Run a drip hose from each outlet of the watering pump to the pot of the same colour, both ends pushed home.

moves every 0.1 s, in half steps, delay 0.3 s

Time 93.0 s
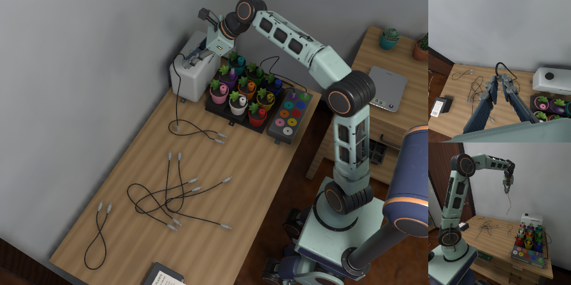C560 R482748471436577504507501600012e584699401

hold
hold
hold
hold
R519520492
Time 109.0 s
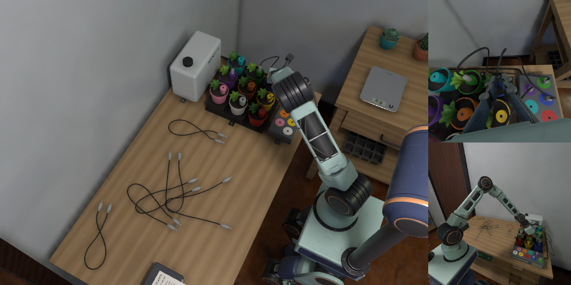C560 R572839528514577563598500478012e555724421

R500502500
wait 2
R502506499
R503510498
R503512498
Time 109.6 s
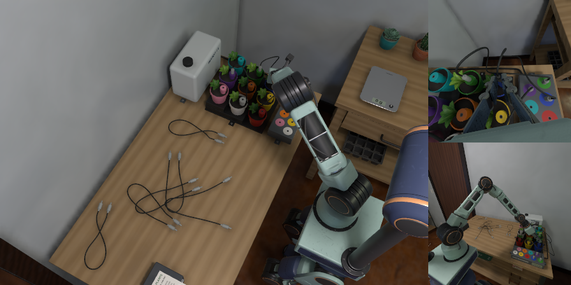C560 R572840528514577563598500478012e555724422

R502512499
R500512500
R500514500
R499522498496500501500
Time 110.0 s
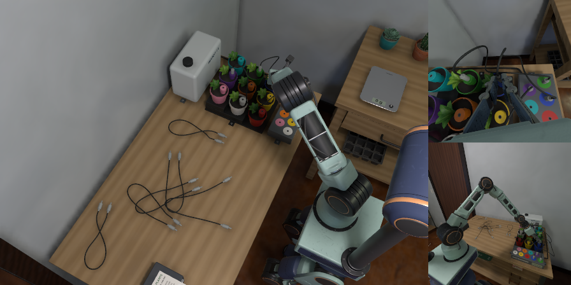C560 R573841527514577563598500478012e555725422

R499534496493500500500
R500546493490500499500
R501556490487500499500
R501560490
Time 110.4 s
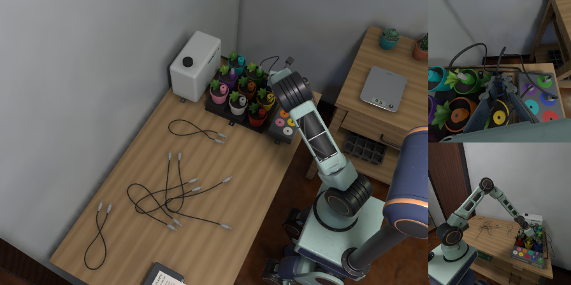C560 R573843527514577563598500478012e554726424

R501552490
R501550490487500499500
R502544492487500499500
R499520496494500502500
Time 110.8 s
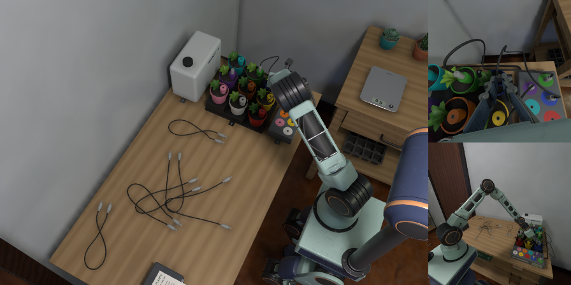C560 R573846527514577562598500478013e554728425

R498496501501500502500
R498492501
R499490503
hold
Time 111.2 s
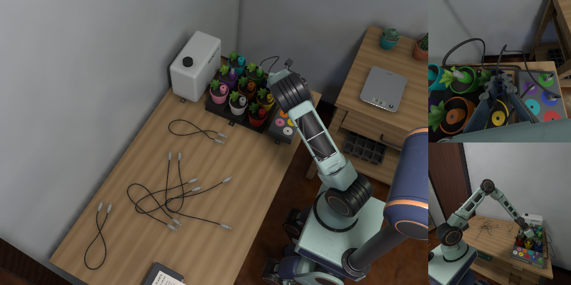C560 R573846527514577562598500478012e553728425

hold
R498496501503498501512
R500500500
R499508496
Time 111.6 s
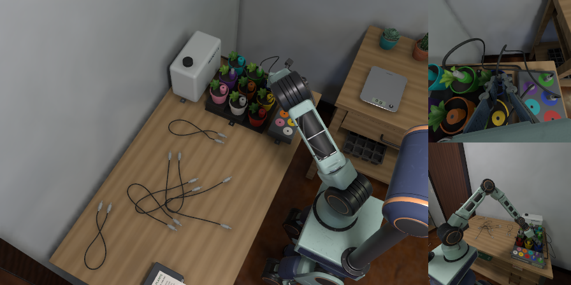C560 R573846527514577562598500478012e554728424

R501504494
R496480483498500497500
R489454469494498494500
R467432450485490488500
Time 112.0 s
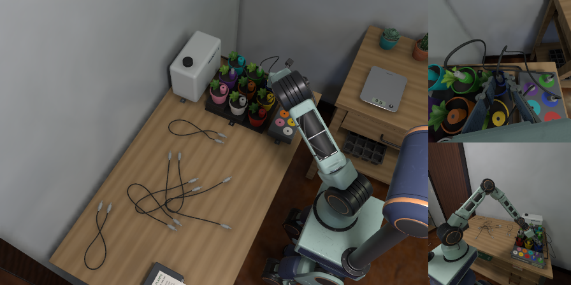C560 R573846528513577563598501479024e555728425

R446422437476482482500
R423434436470474477500
R409454440465470473500
R404472444462468472500
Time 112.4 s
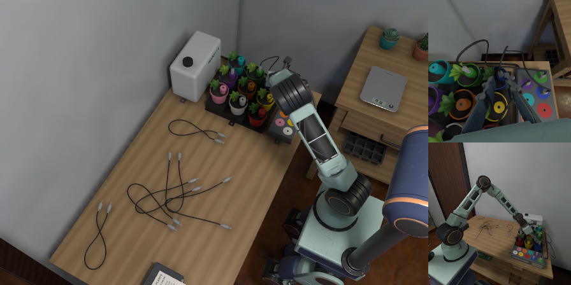C560 R569838521514579559598495482024e553722416

R399482443462466475500
R399492440461466478500
R399502440461464481500
R399514443458464485500
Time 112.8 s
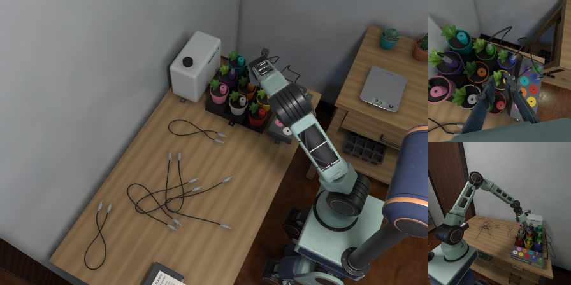C560 R551826508518589542597477507024e550717405

R403526445457462486500
R413544450458462487500
R418562454458462492500
R426580458458462495500
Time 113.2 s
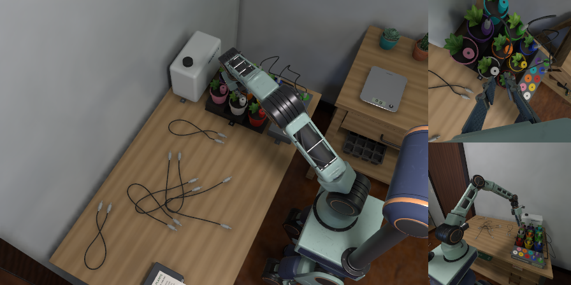C560 R532825497523595524588470536024e545723408

R438590465459464496500
R454588471466470499500
R470578477472478502500
R487562485482486502500
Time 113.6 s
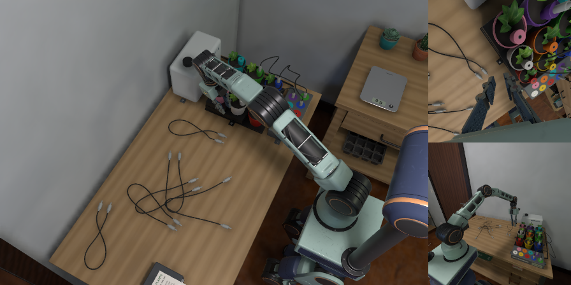C560 R513835487527596500571480567024e538740420

R497548492489492502500
R501526497
hold
hold
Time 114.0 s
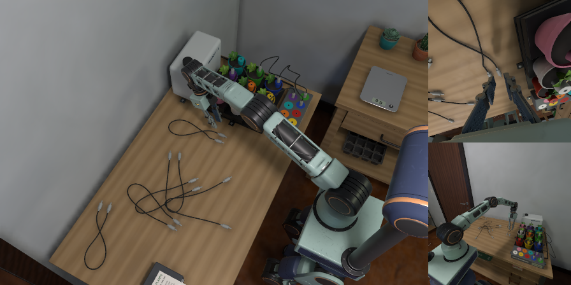C560 R504854481530594482555498584024e536761429

hold
hold
hold
R500498500
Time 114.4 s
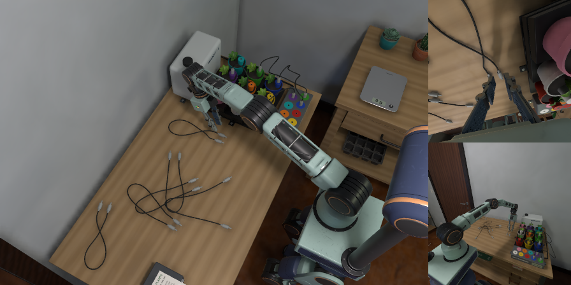C560 R504858481530594481553500584024e536763429

hold
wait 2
R505516497497494495500
R509530492494490492500
R509540492495490489500
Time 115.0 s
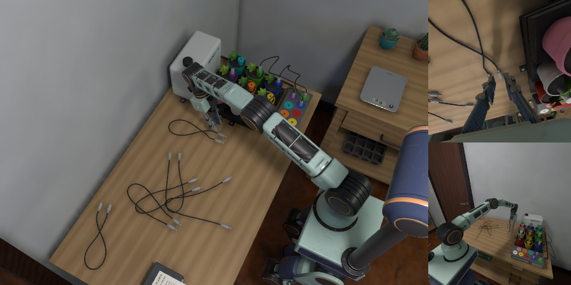C560 R504857481530594481554500584024e536763429

R511538491495490489500
R511534491
R510526493499498498500
R509518496
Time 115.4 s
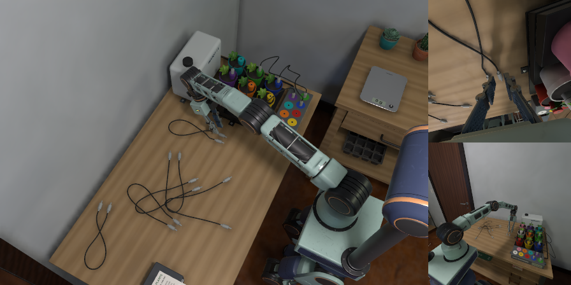C560 R506863479536591480549500587024e535770430

R506516498
hold
hold
R500502500500500500476
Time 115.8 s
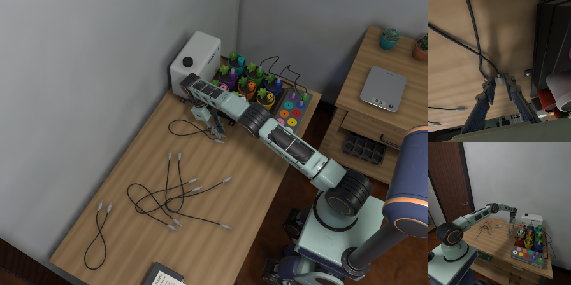C560 R508869478539590480546500589024e534774430

hold
hold
hold
hold
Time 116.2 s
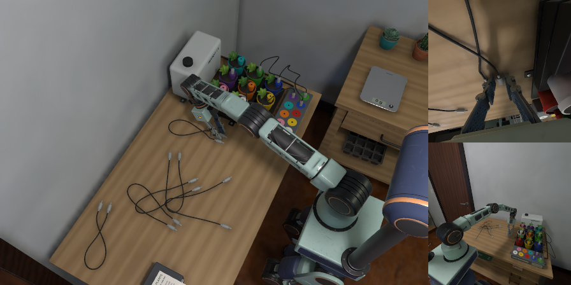C560 R508870478539590479546500589022e534774430

hold
hold
hold
R499472496505498504500
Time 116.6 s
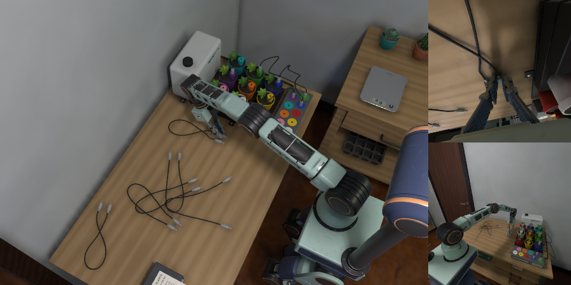C560 R508870478539590480546500589012e534774430

R499444488511492509500
R502424474514482514500
R505424461514474517500
R506422455507468517500
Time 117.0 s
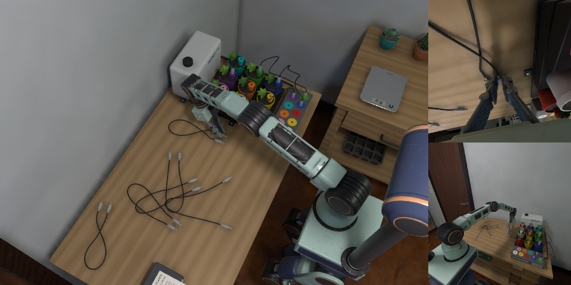C560 R508866477537591482545499589012e534770429

R508416447491462516500
R509416446477462513500e548420478
R508418447467464512500
R508418447462466516500
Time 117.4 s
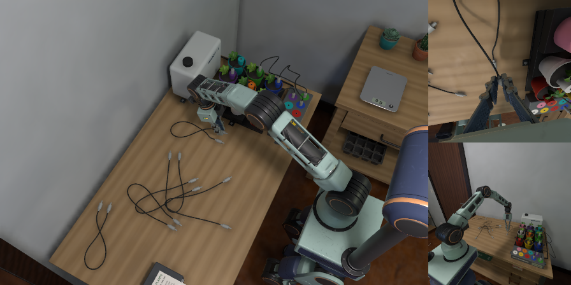C560 R509849469527596496526497597012e537738416

R506420448465470519500
R506420445468472521500
R507418442477472523500
R507418442485472524500
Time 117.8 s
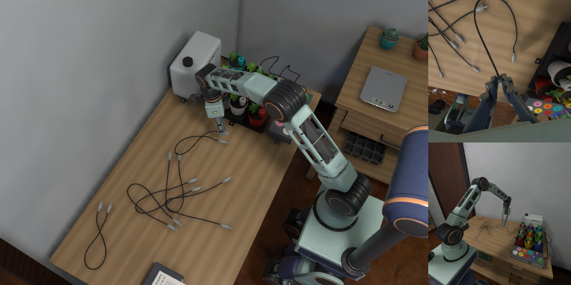C560 R510834459519597484501516599012e548723413

R507418442492470527500
R506420445495468528500
R509424446495468525500
R514430449491470523500
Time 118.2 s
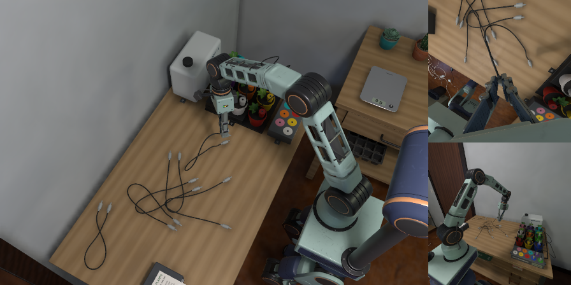C560 R511814445505596471473529592012e561711410

R524442457481474522500
R542476477477482520500
R563534508483496518500
R575576536494510516500
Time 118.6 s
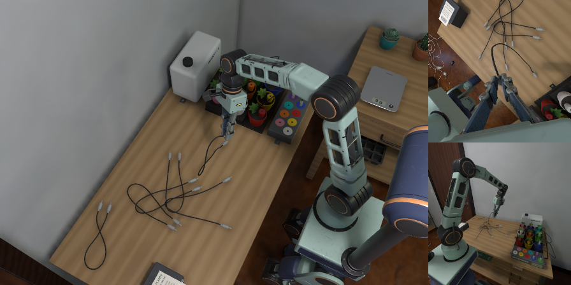C560 R514798433493594467447525581012e575701400

R573594552501520516500
R570596561503530515500
R570590569497538514500
R573578576493546514500
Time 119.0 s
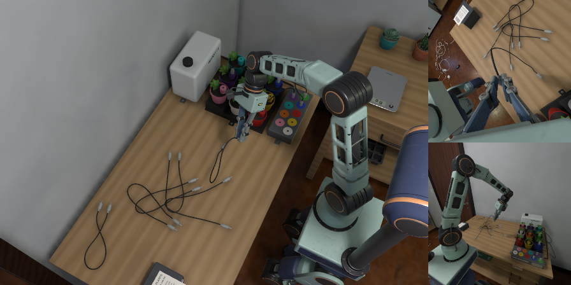C560 R527806436480589458444524579012e582700401

R572568579490552517500
R571554577490556517500
R571544580493560514500
R568534580498560516500e546522536
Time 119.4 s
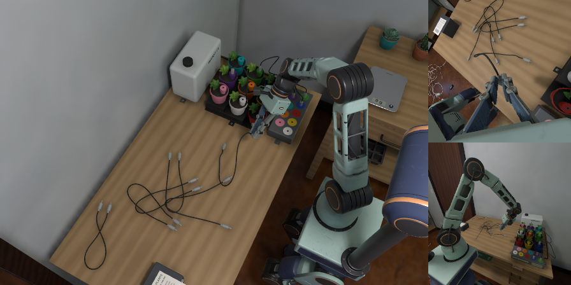C560 R543825451458584465467522592012e587704413

R565526579507558514500
R564522577517558515500
R560516575526558517500
R558516572532558519500
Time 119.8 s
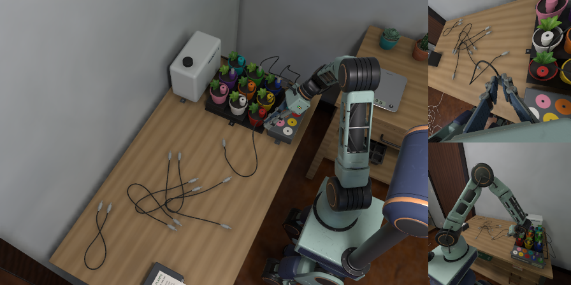C560 R558834468436576485506524597012e597710425

R558520572537558519500
R556522569536554517500
R547522563529548514500e525542541
R538522556521544513500e465548555
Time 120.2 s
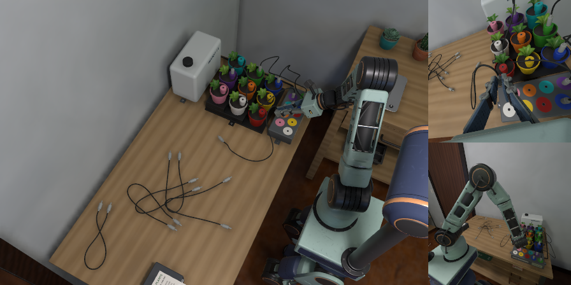C560 R571838484430565529545509589012e610713428

R535524551514542507500e429548555
R533530553511540505500e433546547
R524534539507530503500e454548538
R509538520503516505500e470550537
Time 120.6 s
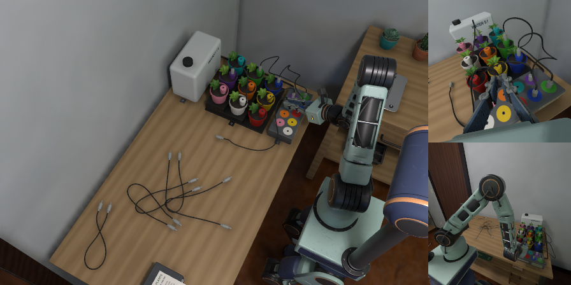C560 R582843497440550563573500569012e614721436

R500530507503506505500e481542529
R497514502
hold
hold
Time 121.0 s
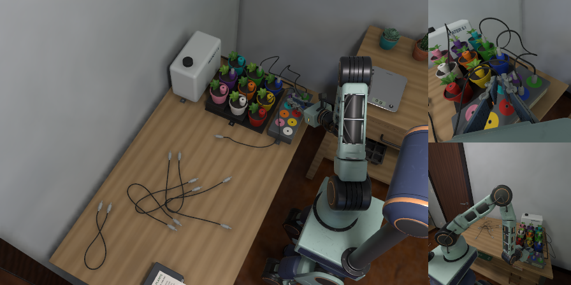C560 R586851504452546575584500554012e604732446

hold
hold
hold
hold
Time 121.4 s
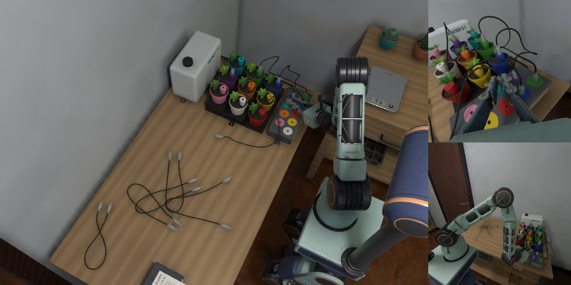C560 R586852504452545575584500554012e603734447

hold
hold
hold
hold
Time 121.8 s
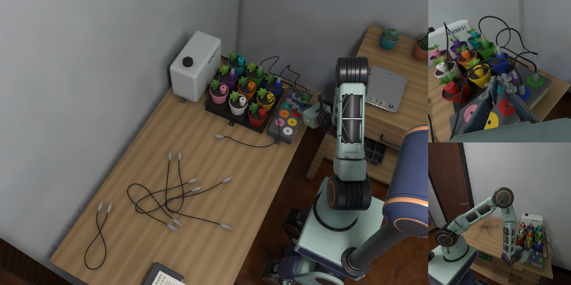C560 R586852504451545575584500554012e603734447

R499504503
R499508506502500499500e488510508
R498510504e486512507
R498510501e492510506
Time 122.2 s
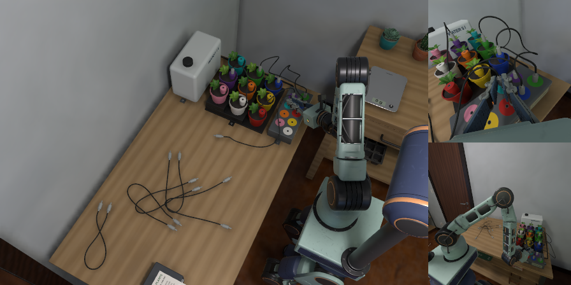C560 R586852504451545575584500554012e603734447

R500510500e494510506
R502512499e493512507
R501520497496500498500e486514507
R499528496493500497500e478516507
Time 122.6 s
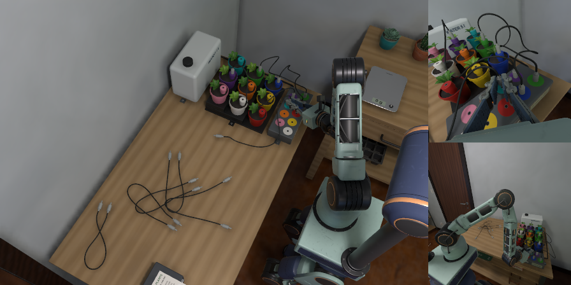C560 R586854505452544575584499554012e601737449

R501540494489500495500e468522510
R500546493488500493500e459526511
R500550493e461526510
R502548492487502494500e468522507
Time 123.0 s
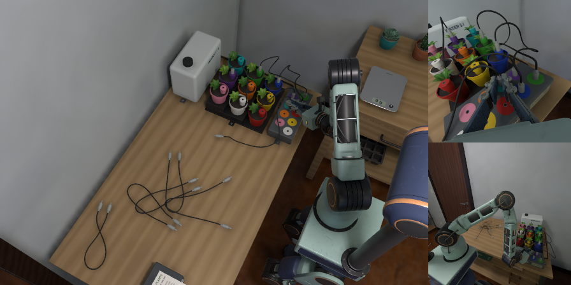C560 R586856505451544575584499554012e599739450

R504542488
R503530491
R503512493496500498500
R502492496503500501500
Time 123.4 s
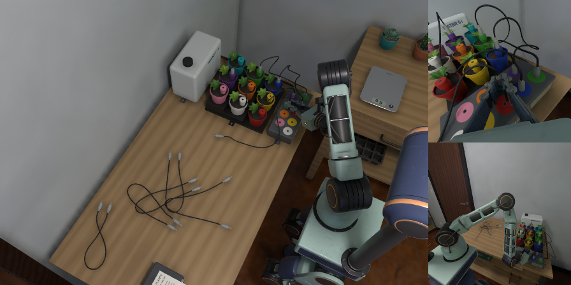C560 R586858505452545575584499554012e592743452

R502488496
hold
hold
R502494499503500501512
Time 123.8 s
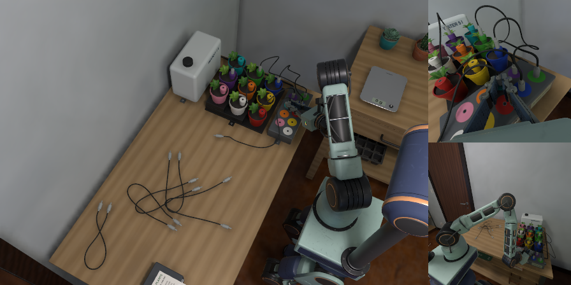C560 R586858505452544575584499554012e592743452

R500498500
R500500500
R501502497498500501500
R510484483495502503500
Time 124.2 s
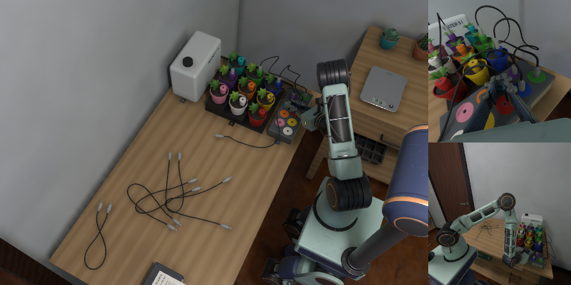C560 R586858505452544576584499554016e592743452

R521464467488504511500
R522436461471508524500
R518418466455512537500
R512420478447512543500
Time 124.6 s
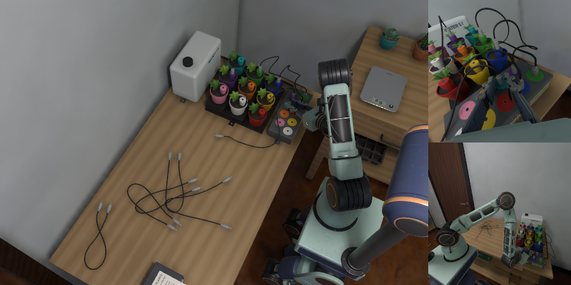C560 R587855503452545575585502553024e592742451

R505436489445512544500
R502444499442512543500
R497450499441510545500
R489454498440512543500
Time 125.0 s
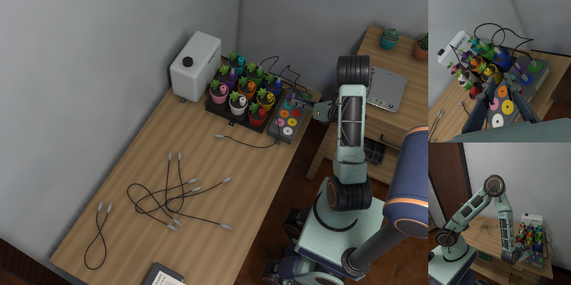C560 R590840496444553564583541539024e599723439

R479460495440512540500
R470462491441514537500
R463468488443516533500
R446474484445518525500
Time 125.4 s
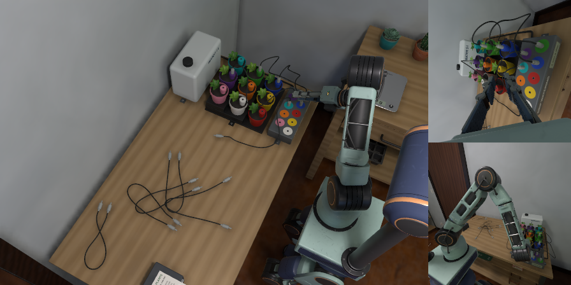C560 R589830496432556547568573511024e604716432

R429482477451520516500
R418492471456522506500
R414500469460522498500
R411510468457522497500
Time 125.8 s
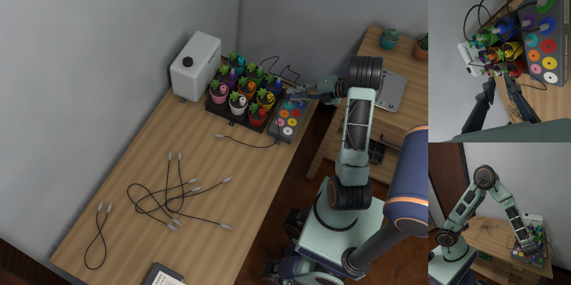C560 R579823493423556530546582466024e603714430

R411518468451522502500
R412526470445524508500
R418534471442526510500
R423542472446528510500
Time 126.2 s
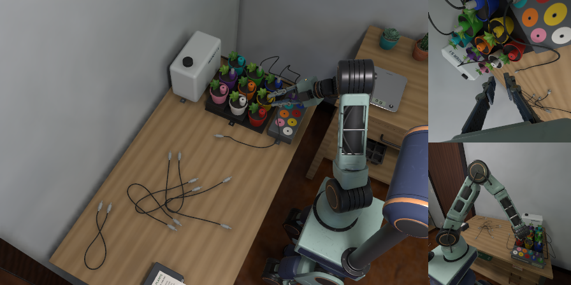C560 R562823487426563524538569438024e593708422

R427550470455530508500
R434560470471530503500
R439568471481528496500
R443576473485528496500
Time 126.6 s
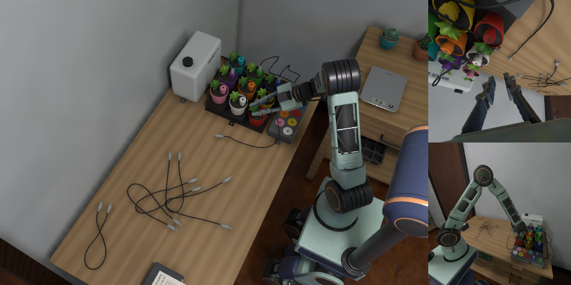C560 R542832480425566511517535408024e585712425

R448580477485528496500
R456576481477524498500
R463564488472520505500
R472550497477516506500
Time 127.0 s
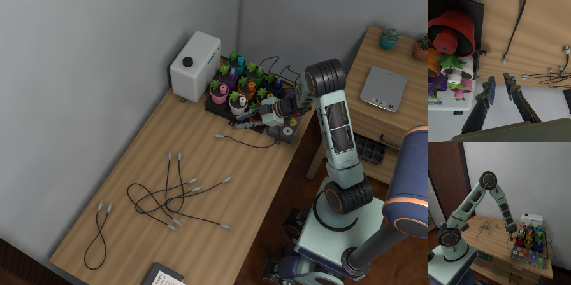C560 R529847474429568516497520402024e577717428

R479536502485510503500
R488520501
hold
R500500500500500500500
